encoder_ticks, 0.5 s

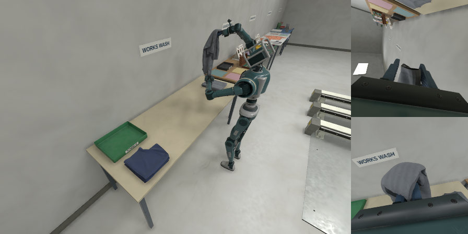R joints 146 20 -88 72 -102 84 -127, 519 -97 822, 94 -2 -35, -2 -100 0, 10. L joints 66 19 -80 85 20 0 -133, 561 -139 348, 43 -90 -1, 90 43 0, 52. Torso joints 504. Base. Camera -185 1534 1110, 48 -61 -62, -80 -61 -2
3704,2278,1044,2872,883,3005,606,10,2799,2264,1134,3017,2276,2051,537,52,504,0,0,2048

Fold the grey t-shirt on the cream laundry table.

3704,2278,1044,2873,882,3004,607,6,2796,2264,1137,3016,2273,2053,535,23,504,0,0,2048
